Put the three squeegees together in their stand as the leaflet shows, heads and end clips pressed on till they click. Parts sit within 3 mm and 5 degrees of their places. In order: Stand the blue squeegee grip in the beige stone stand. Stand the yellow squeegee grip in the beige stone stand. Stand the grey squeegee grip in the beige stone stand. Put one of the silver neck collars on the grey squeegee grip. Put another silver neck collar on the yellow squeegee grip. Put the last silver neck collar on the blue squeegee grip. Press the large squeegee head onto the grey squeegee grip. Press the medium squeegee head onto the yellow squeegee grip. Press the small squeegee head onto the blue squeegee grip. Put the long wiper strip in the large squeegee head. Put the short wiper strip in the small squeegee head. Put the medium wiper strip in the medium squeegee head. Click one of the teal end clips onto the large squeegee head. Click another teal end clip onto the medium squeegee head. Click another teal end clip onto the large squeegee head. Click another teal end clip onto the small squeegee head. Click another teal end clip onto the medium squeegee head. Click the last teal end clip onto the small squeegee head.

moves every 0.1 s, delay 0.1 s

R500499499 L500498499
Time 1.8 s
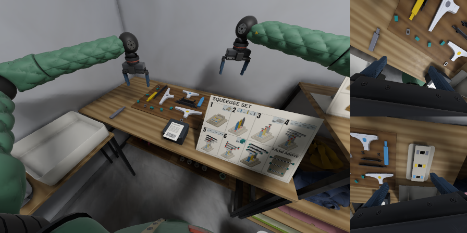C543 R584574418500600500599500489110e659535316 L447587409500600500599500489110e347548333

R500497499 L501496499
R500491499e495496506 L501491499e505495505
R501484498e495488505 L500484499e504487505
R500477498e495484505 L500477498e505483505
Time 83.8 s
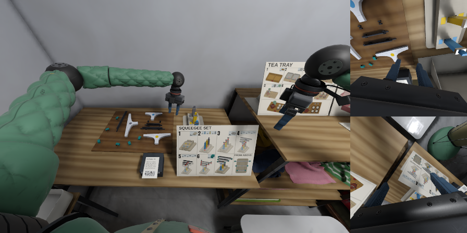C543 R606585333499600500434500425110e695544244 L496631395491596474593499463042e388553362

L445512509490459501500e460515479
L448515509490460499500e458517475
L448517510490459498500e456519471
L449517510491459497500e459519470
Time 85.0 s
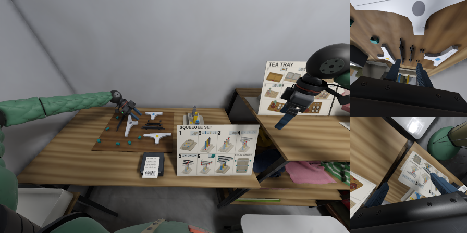C543 R607584333500600500434500425110e696545244 L433655412566575492512500599042e333570318

L478520508501479495500
L489512504501488497500
L496507502500494499500
hold
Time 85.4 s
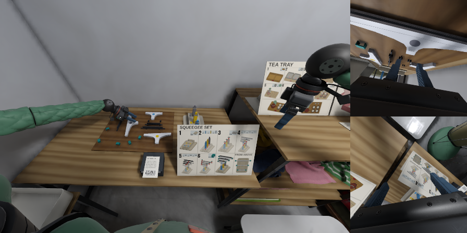C543 R607584333500600500434500425110e696546244 L424663415570570511485500599042e328574308

L501499499
hold
hold
hold
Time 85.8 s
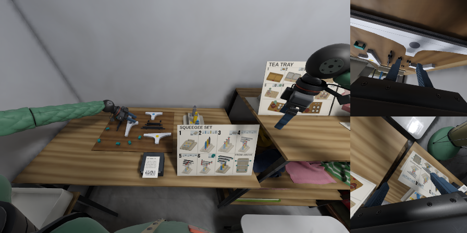C543 R607584333500600500434500425110e696546244 L424664415570571511484500599042e327574308

hold
L502499499
L503498499
L502498499
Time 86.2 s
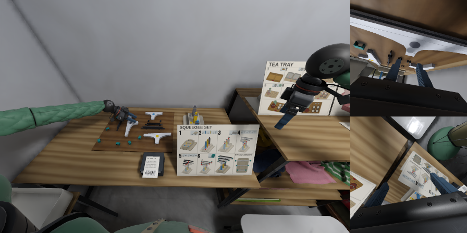C543 R607584333500600500434500425110e696546244 L425664415570571511484500599042e327574308

hold
hold
L500501499
L500503499
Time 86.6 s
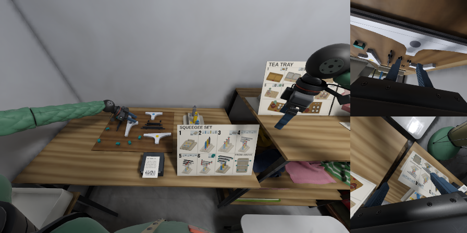C543 R607584333500600500434500425110e696546244 L425664415570571511484500599042e327574308

L500507499
L500510499
L500512499
L500512499
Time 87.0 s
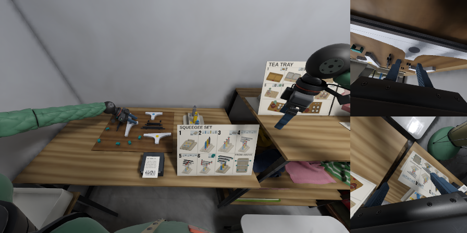C543 R607584333500600500434500425110e696546244 L425668415570571511484500599042e328576309

L500508499
L500505499
hold
hold
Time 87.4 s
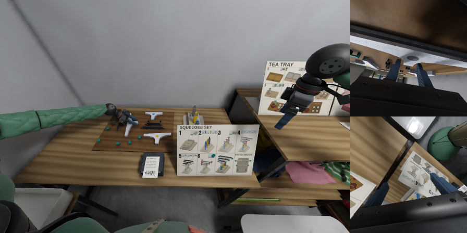C543 R607584333500600500434500425110e696546244 L425672415570571511484500599042e329578310

hold
hold
L500499499500500500460
hold
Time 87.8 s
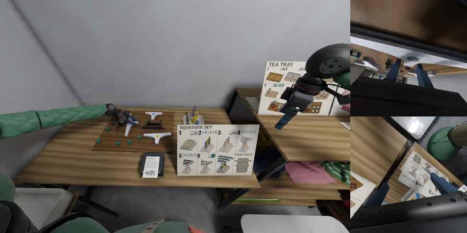C543 R607584333500600500434500425110e696546244 L425672415570571511484500599042e329578310

hold
L500498499
L500497499
L501494499e504497507
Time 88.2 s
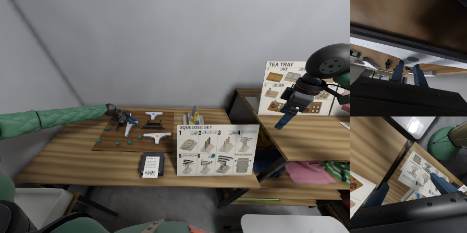C543 R607584333500600500434500425110e696545244 L425672415570571511484500599026e329578310

L502489499500502501500
L508482499500505505500
L517477498500509508500
L530473499500514513500
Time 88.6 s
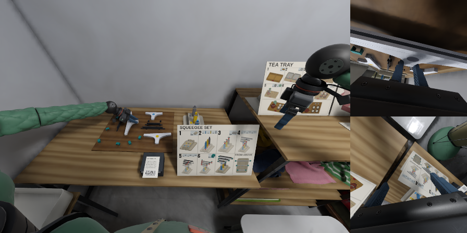C543 R607584333500600500434500425110e696546244 L427667415567573508489500599026e330575311

L539473499500519517500
L549474500502522521500e538477551
L552476501504524522500e547476556
L555477502506525523500e553474557
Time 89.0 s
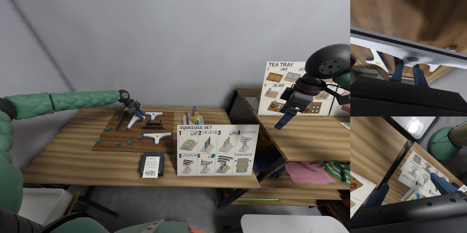C543 R607584333500600500434500425110e696546244 L444657415547588493517498599026e339567325

Re499501506 L555479502507525523500e558474556
L556479503509525522500e563476552
L556478505511525520500e565475547
L556481505514525519500e566477542
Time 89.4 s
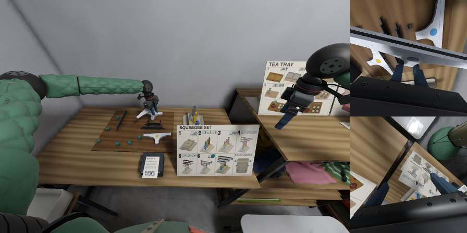C543 R607584333500600500434500425110e695545244 L464649416518598492548499588026e360555346

L555481506515525517500e566475536
L556480507516525515500e566475531
L558481508518524514500e567479527
L559481509520524513500e564482522
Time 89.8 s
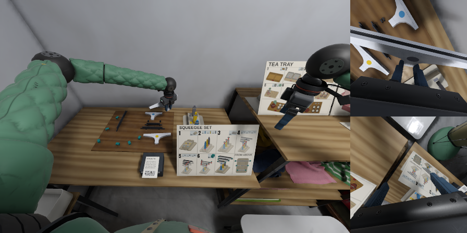C543 R607584333499600500434500425110e695545244 L492641420490598515580499560026e385543360

L559481509520524511500e562485518
L562483508521525509500e558486514
L562484508522525506500e555489511
L558490507521523504500e549498509
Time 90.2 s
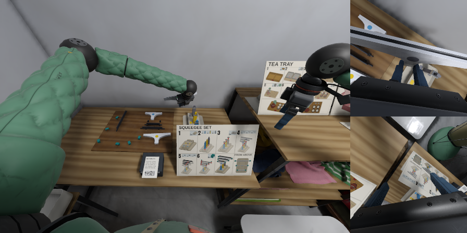C543 R606584333499600500434500425110e694545244 L518634424487587548596499528026e410534368

L550494506518520503500e541504507
L536501504513515501500e531507505
L524504503509510500500
L511505502505505499500
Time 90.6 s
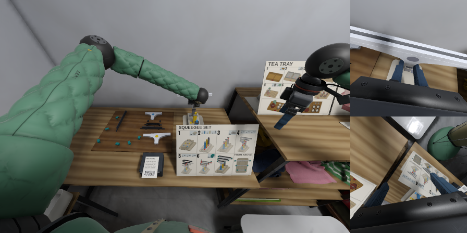C543 R606584333499600500434500425110e694545244 L537633426499573569600500501026e426532370

L502505500502502500500
hold
hold
hold
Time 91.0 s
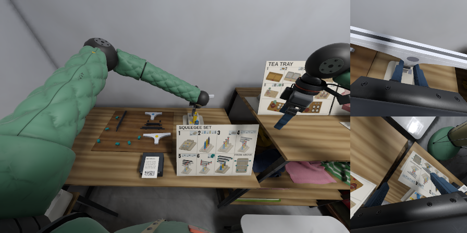C543 R606584333499600500434500425110e694545244 L539635427501571571600500498026e428534371

hold
hold
L497499499
hold
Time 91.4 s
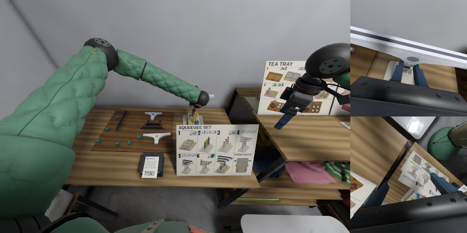C543 R606584333499600500434500425110e694545244 L539635427501571571600500498026e428534371

hold
hold
hold
hold
